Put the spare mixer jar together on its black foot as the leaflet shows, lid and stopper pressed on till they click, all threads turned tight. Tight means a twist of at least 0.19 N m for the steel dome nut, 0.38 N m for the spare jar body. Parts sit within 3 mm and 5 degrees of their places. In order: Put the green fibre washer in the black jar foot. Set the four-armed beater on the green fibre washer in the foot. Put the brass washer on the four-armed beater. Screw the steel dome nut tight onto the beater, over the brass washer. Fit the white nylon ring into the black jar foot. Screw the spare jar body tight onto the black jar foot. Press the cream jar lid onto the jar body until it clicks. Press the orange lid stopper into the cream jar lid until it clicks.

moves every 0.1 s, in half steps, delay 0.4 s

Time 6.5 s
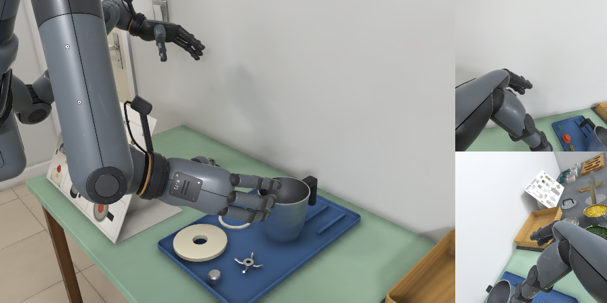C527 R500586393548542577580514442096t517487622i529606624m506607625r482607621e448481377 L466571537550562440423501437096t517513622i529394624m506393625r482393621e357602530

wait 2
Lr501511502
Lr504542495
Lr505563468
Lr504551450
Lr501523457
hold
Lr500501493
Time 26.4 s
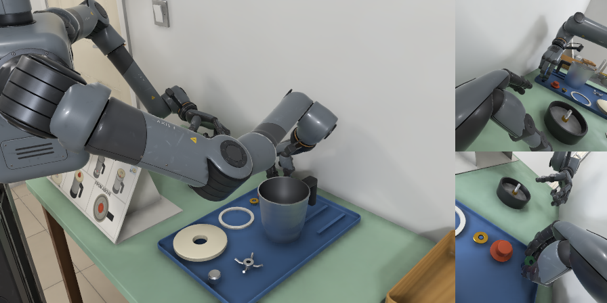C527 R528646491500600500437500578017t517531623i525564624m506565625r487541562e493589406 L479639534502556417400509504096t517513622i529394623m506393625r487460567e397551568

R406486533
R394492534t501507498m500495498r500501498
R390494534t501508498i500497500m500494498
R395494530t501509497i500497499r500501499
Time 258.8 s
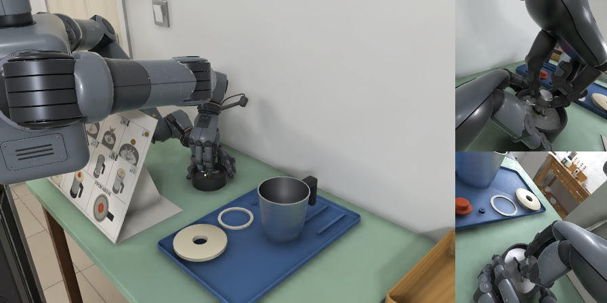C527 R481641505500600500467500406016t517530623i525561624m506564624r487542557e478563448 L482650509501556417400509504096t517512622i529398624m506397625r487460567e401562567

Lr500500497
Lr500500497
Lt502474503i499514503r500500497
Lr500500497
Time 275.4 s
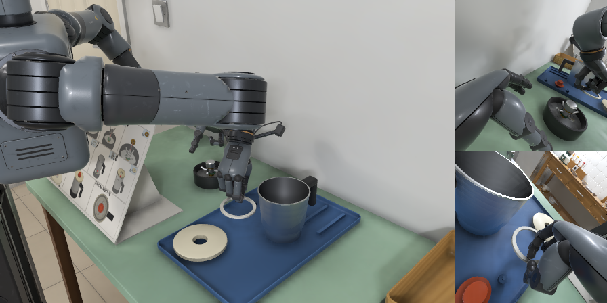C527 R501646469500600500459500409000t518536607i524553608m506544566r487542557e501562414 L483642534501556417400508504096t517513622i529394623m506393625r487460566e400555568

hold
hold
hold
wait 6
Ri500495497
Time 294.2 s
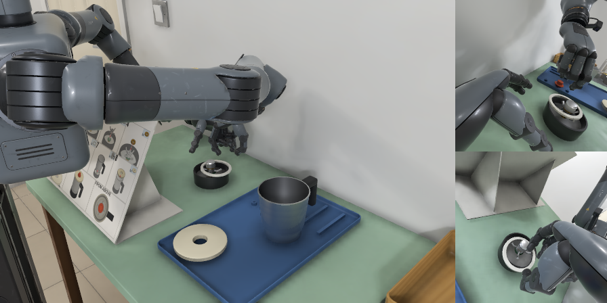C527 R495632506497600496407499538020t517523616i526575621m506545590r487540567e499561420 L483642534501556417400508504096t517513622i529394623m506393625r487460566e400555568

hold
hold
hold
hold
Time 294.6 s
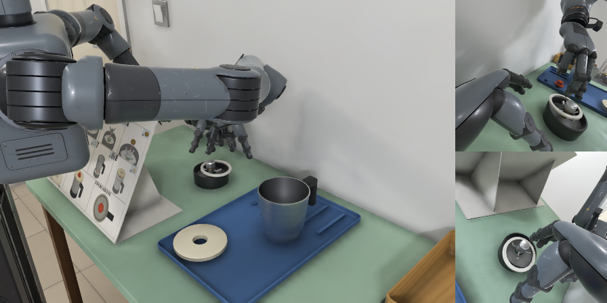C527 R495632506497600496407499538096t517488622i529603624m506603625r487540567e499561420 L483642534501556417400508504096t517513622i529394623m506393625r487460566e400555568

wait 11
R498500500
R483502506504500504500
R469504511507500509500
R465516513511500513500
R469528511513502515500
R482538504511502515500
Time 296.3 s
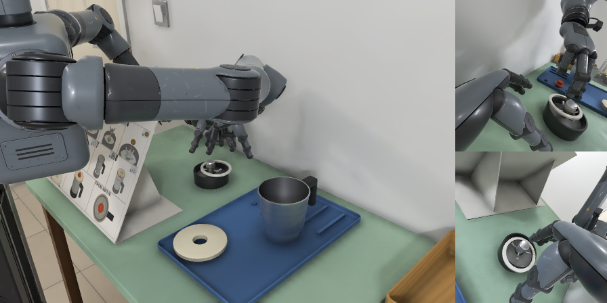C527 R495632507497600496407499538096t517487622i529602625m506607624r487540567e499561420 L483642534501556417400508504096t517513622i529394623m506393625r487460566e400555568

R492540501509500513500
R496532502
R496522502502500502500e494508503
R494510501e498502502
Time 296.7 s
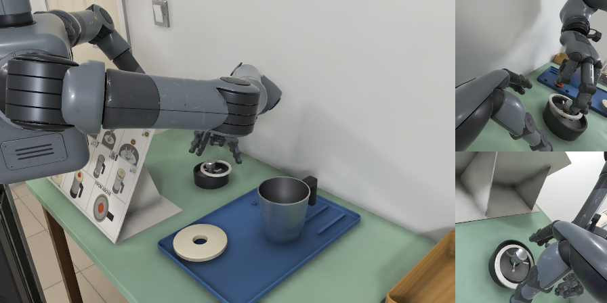C527 R487636509487599504408486538096t517487622i529602625m506607624r487540567e498567419 L483642534501556417400508504096t517513622i529394623m506393625r487460566e400555568

R494502501e500498500
R492500501
R492500499
R492500499
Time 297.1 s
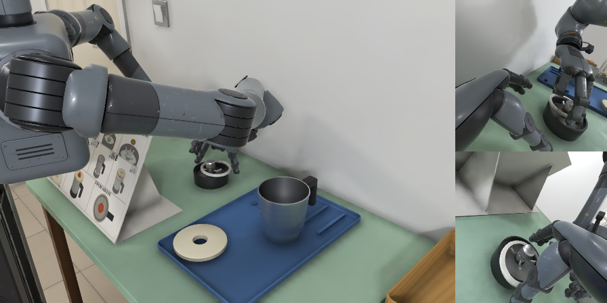C527 R486643510482598507409481537096t517487622i529602625m506607624r487540567e496572420 L483642534501556417400508504096t517513622i529394623m506393625r487460566e400555568

R492500501
R492500503
R492498501
R494496501
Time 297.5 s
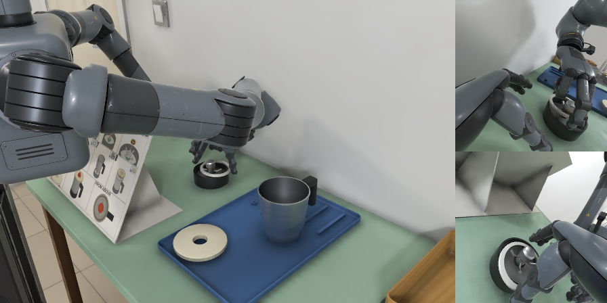C527 R485643510482598507409481537096t517487622i529602625m506607624r487540567e496572420 L483642534501556417400508504096t517513622i529394623m506393625r487460566e400555568

R496494500
R496494500
R496494502
R496494502
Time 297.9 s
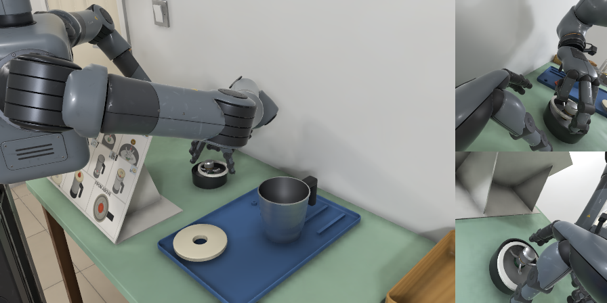C527 R483643510482598507409481537096t517487622i529602625m506607624r487540567e496572420 L483642534501556417400508504096t517513622i529394623m506393625r487460566e400555568

R496494502
R496498500
R494500499
R494500499
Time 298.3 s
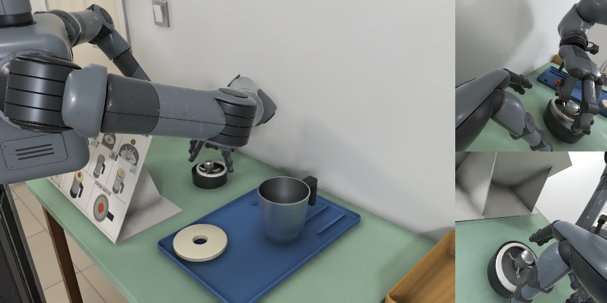C527 R482641511482598507409481537096t517487622i529602625m506607624r487540567e497572420 L483642534501556417400508504096t517513622i529394623m506393625r487460566e400555568

hold
R500496500
R502490500
R504480498
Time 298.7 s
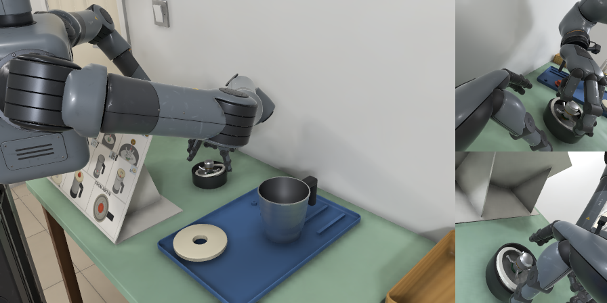C527 R481641511482598507409481537096t517487622i529602625m506607624r487540567e497571419 L483642534501556417400508504096t517513622i529394623m506393625r487460566e400555568

R504470498
R506460499
R506456499e511474493
R504462498e509478493
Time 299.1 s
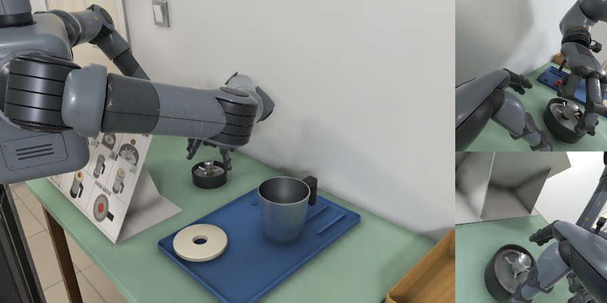C527 R481640511482598507409481537096t517487622i529602625m506607624r487540567e497571419 L483642534501556417400508504096t517513622i529394623m506393625r487460566e400555568

R502472500e505484494
R502484500
hold
hold
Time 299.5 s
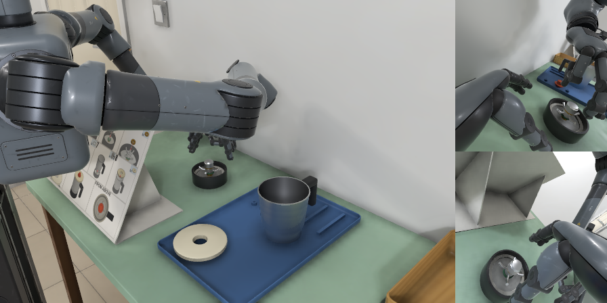C527 R482631510483598507409481537096t517487622i529602625m506607624r487540567e499567418 L483642534501556417400508504096t517513622i529394623m506393625r487460566e400555568

hold
hold
hold
hold
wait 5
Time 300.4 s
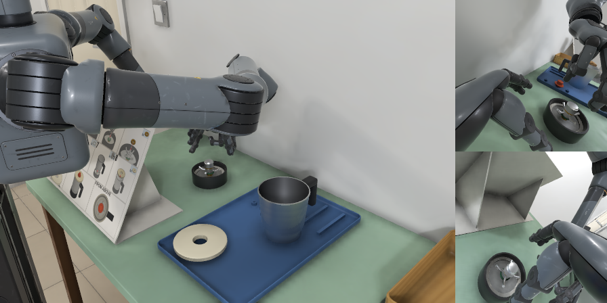C527 R483628510482598507409481537096t517487622i529602625m506607624r487540567e500565417 L483642534501556417400508504096t517513622i529394623m506393625r487460566e400555568

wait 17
Rt500498499i501508497m500501499r500500501
Rt500490495i502516492m500508496r500501513
Rt500482490i502522487m500516490r499522539
Rt500480487i502522484m500519487r495565544
Rt500487490i502514488m500512490r493583522
Rt500494494i501507492m500509492r494562500
Rt500497497
Ri500501499r499512493
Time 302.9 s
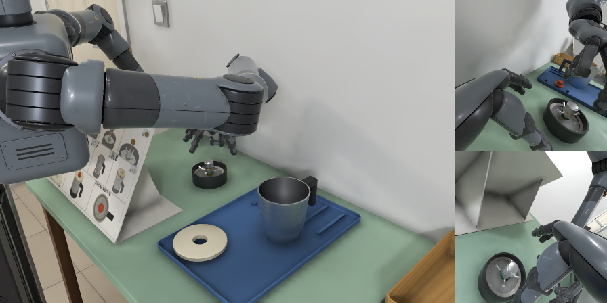C527 R483628510482598507409481537096t517473615i531619617m506619618r487550597e500565417 L483642534501556417400508504096t517513622i529394623m506393625r487460566e400555568

hold
R502498498t500503502i500497503m500497503r500498503
R509492491500496496500t500506507i499491508m500491508r501490509 L495500506
R516488479499494494500t500511509i499489509m500489509r501490508 L491500513
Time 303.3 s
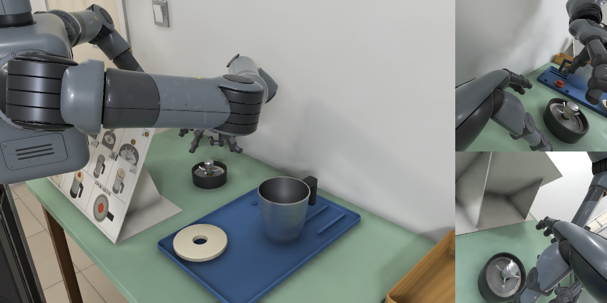C527 R482628510482598507409481537096t517464607i532629606m506630608r480625608e500565417 L483642534501556417400508504096t517513622i529394623m506393625r487460566e400555568

R525488464497494494500t500505504i500496502m500498501r500496503 L489500515
R535490451497492492500i500498501m500499501r500498501 L489500513
R544490436497492492500t500502501e516480457 L491498513
R553488425497492492500t500502501i500497502m500497502e515476443 L493498511
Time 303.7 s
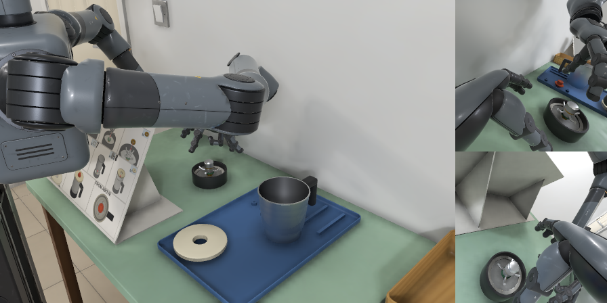C527 R484627509484598507408483535096t517468612i531624612m506625613r480623611e500564417 L482642535501556417400508504096t517513622i529394623m506393625r487460566e400555568

R556484415497492494500t500500501i500499501m500497502e514478437 L495500506
R557484409497492494500t500500501i500501500m500499500e510480433
R557484405497494494500t500502501i500499500m500499500e507476428
R557482405497494494500i500499500m500501500e503474430
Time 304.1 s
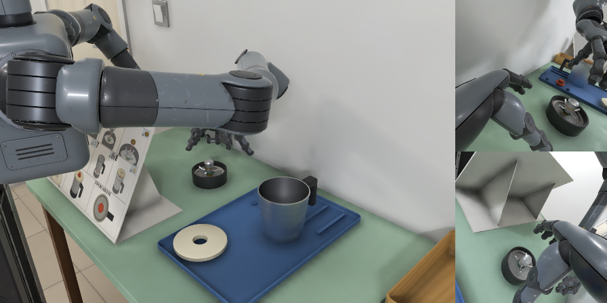C527 R491625499489599504406488531096t517472614i531621614m506623615r481620613e503561409 L480642538501555417400508504096t517513622i529394623m506393625r487460566e399555568

R557482405497494494500i500498502m500499502e498482434
R555482407499494494500e496484439
R551486410498494496500e493484445
R546488418498496498500m500499500e492482453 L500500500
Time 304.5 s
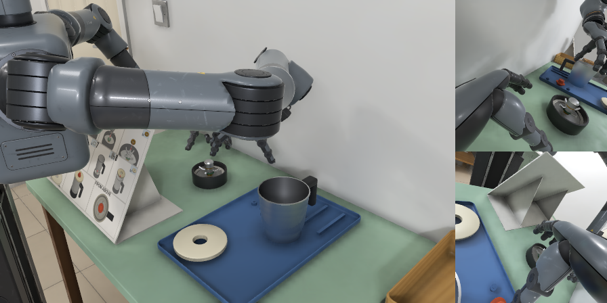C527 R506621477495600502404495526096t517476617i531619615m506620616r481619613e505556394 L480642539501556417400508504096t517513622i529394623m506393625r487460566e399554568

R539494431498498498500
R531498445
R522506460
R512510475
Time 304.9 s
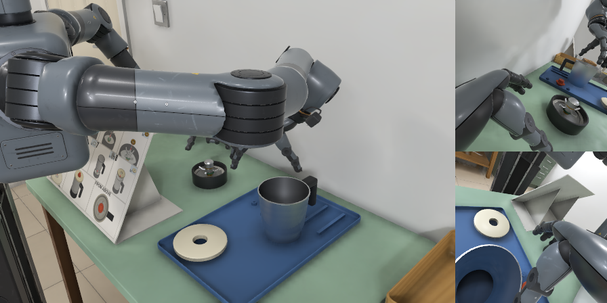C527 R518618457499600501402499522096t517475616i530618616m506619618r481619613e505552380 L480642539501556417400508504096t517513622i529394623m506393625r487460566e399554568

R505508486
R502502496
hold
hold
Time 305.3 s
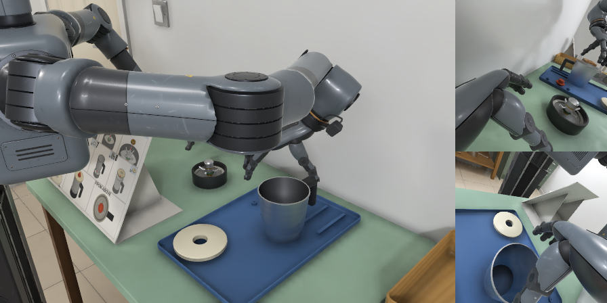C527 R524618446500600501402500521096t517475616i530618616m506619617r481619613e503551372 L480642539501556417400508504096t517513622i529394623m506393625r487460566e399555568

hold
hold
hold
hold
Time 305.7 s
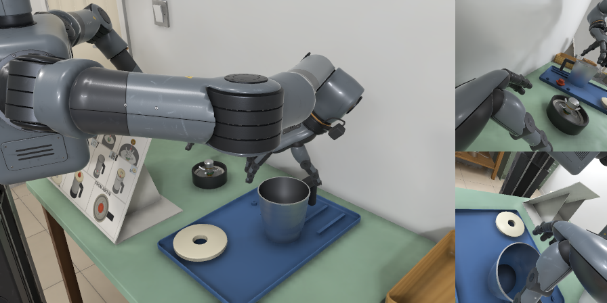C527 R524619445500600501402500521096t517475616i530618616m506619617r481619613e503551372 L480642539501556417400508504096t517513622i529394623m506393625r487460566e399555568

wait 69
R500514500
R500528502
R500532502
R500530502
R500526500
R500522500
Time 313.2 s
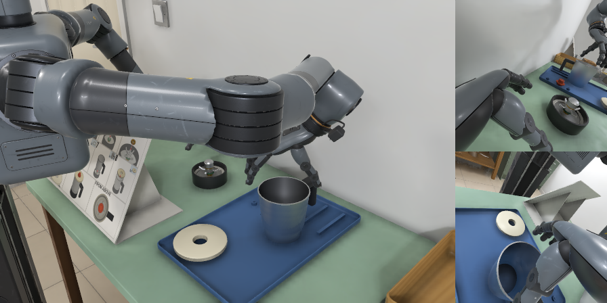C527 R524621445500600501402500521096t517475616i530618616m506619617r481619613e503551372 L480642539501556417400508504096t517513622i529394623m506393625r487460566e399555568

R500516500
R500512500
hold
R498502500t500502500i500496502m500498502r500497502
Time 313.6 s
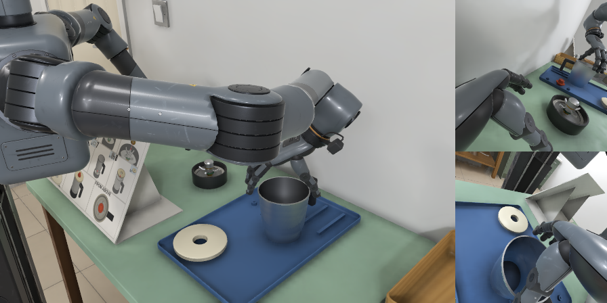C527 R525627445500600501402500521096t517475616i530618616m506619617r481619613e503555373 L480642539501556417400508504096t517513622i529394623m506393625r487460566e399555568

Rt500508503i499490506m500492505r501492505
Rt500511505i499488507m500488507r501488507
Rt500506504i499488506m500487505r501489505
Rt500497498i500498500m500488502r501489503
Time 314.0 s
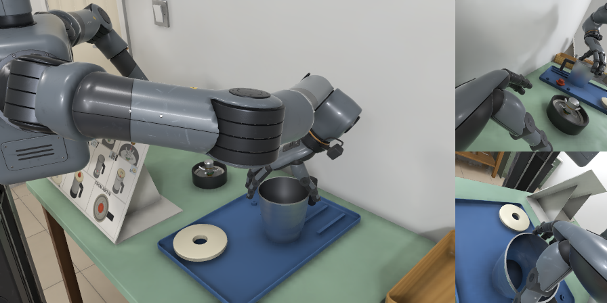C527 R525629445500600501402500521096t517475616i530618617m506619617r481619614e503556374 L480642539501556417400508504096t517513622i529394623m506393625r487460566e399555568

Rt500496498i499495502m500501500r501495501
Rt500507503i499492503
R504504498t500515507i499491503m500501500
R504502498t500513506i500494502
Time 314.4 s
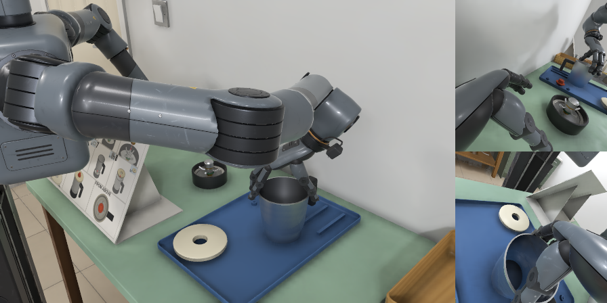C527 R524629445500600501402500521096t517476617i530612621m506606624r482606620e503556374 L480642539501556417400508504096t517513622i529394623m506393625r487460566e399555568

R502488498e500486498
R500470500t500511504i499492503
R495456506500498500500
R487452513500494500500t501515504i500493502m500493501r500495500
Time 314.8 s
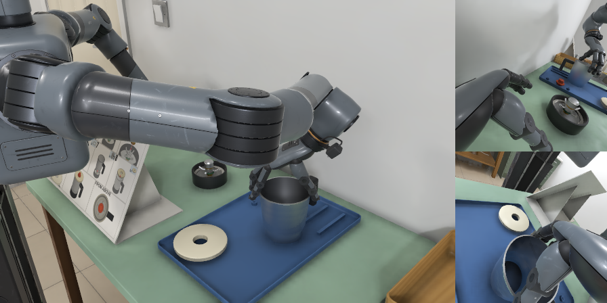C527 R524629445500600501402500521096t517476617i530611622m506606624r482603621e503556374 L480642539501556417400508504096t517513622i529394623m506393625r487460566e399555568

R472454525500490500500t500509502i499491501m500492501r501494500
R456460542500488500500t500506501
R441470555500486500500t500494499i501506498m500499500e507486531 Le500498500
R458484538t500499501i501507497m500499499
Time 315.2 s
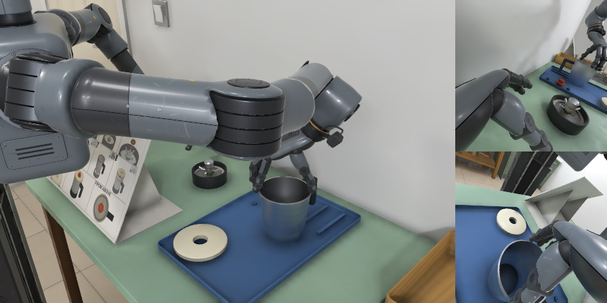C527 R524622446500600501402500520096t517485620i529601625m506605624r482603621e503553373 L480642539501556417400508504096t517513622i529394623m506393625r487460566e399554568

R485494515t500504501i501507497
R500500502500500502500t500508502i500504498m500499500
Ri500504498
R500500498i500504498
